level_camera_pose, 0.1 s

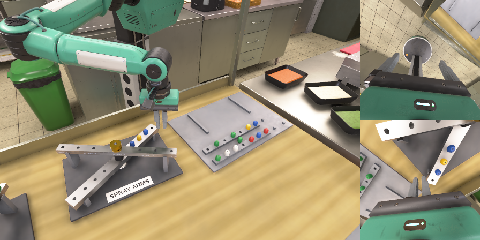R -56 461 520, 1 100 0, -100 1 3, 10. L 141 196 1021, 0 100 -1, -56 0 -83, 110. Base. Camera 549, 1 65 76, 100 -1 0
R486615380501600500400501503010 L535549505500600499444500417110 B500500500

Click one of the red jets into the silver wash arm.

R499616380501600500400501503028 L536549505500600499444500417110
